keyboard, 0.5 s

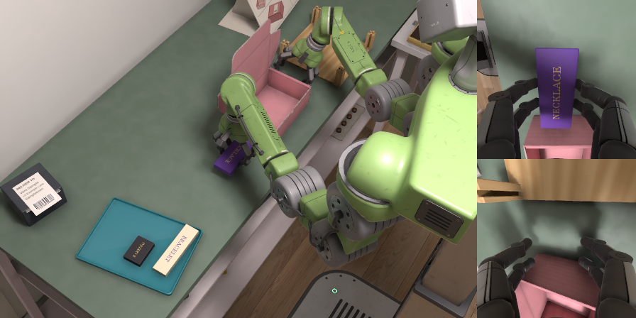R 205 1327 1334, -36 93 7, 78 35 -51, 75, tips 19 -46 146, 18 46 146, -18 46 146, -18 -46 147. L 30 1310 1009, 0 100 0, -82 0 57, 51, tips 19 33 146, 18 -34 146, -18 -33 146, -18 34 146. Base. Camera 1365, 2 80 60, 100 -3 0

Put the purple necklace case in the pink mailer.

L> a19 r43 w13 x15
